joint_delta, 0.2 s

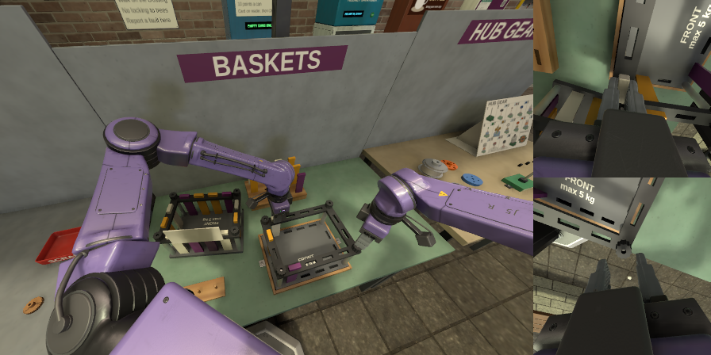R joints 125 31 55 108 92 82 144, 462 -109 1021, -1 -1 -100, 97 -25 0, 38. L joints 116 43 55 114 -56 -80 38, 451 161 959, 0 0 -100, -74 -67 0, 13. Torso joints 791. Base. Camera 123 36 1509, 63 31 -71, 45 -90 0

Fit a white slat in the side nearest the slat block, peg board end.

R499499500498500500499500 L499500499498497501498487 B500500500
